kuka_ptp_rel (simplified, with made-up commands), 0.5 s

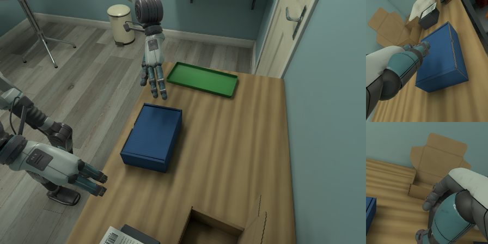R joints 69 73 -62 132 27 -65 91, 632 -279 989, 25 21 -95, 93 -31 18, 45, tips 22 27 153, 30 88 154, 6 97 155. L joints 116 58 -116 110 94 -26 -29, 678 178 934, 20 -1 -98, -32 94 -8, 35, tips 72 -128 92, 37 -177 120, 6 -190 126. Torso joints 495. Base. Camera 915 -473 1529, -14 61 -78, 97 22 0

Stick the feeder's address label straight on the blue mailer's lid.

R: PTP_REL {A1 -6.29, A2 5.96, A3 -3.30, A4 5.75, A5 -28.03, A6 -10.59, A7 5.71}
R: GRIP(40.6)
R: SET_thumb({thumb_x -1.0, thumb_y 0.6, thumb_z -0.2})
R: SET_index({index_x 0.0, index_y 0.2, index_z 0.0})
R: SET_middle({middle_x -0.2, middle_y -3.4, middle_z 0.1})
L: PTP_REL {A1 -2.52, A2 -1.12, A3 5.75, A4 -7.83, A5 14.05, A6 -10.61, A7 -21.06}
L: GRIP(35.2)
